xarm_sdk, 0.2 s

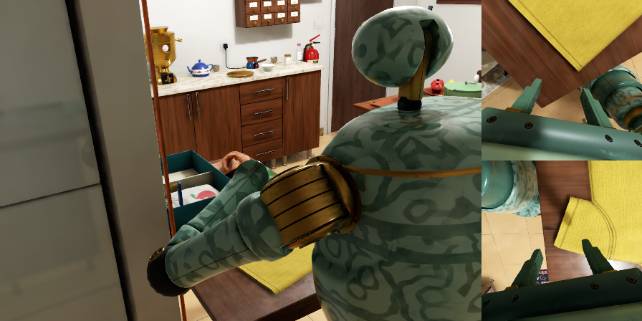R 301 -224 838, 0 1 -100, 100 9 0, 66. L 377 102 904, 0 -1 -100, -80 -60 1, 66. Base. Camera -336 610 1520, 77 -51 -38, -57 -82 -5
right.set_servo_cartesian([301.1, -224.1, 838.2, -179.8, -0.5, 95.3])
right.set_gripper_position(512)
left.set_servo_cartesian([377.1, 102.3, 904.2, 179.6, -0.1, -53.0])
left.set_gripper_position(510)
base.move(0.0, 0.0, 0.0)

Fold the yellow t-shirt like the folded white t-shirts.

right.set_servo_cartesian([299.4, -224.2, 833.8, -179.8, -0.5, 95.3])
right.set_gripper_position(466)
left.set_servo_cartesian([370.3, 87.8, 892.8, 179.6, -0.1, -61.5])
left.set_gripper_position(471)
base.move(0.1, -0.1, 0.0)
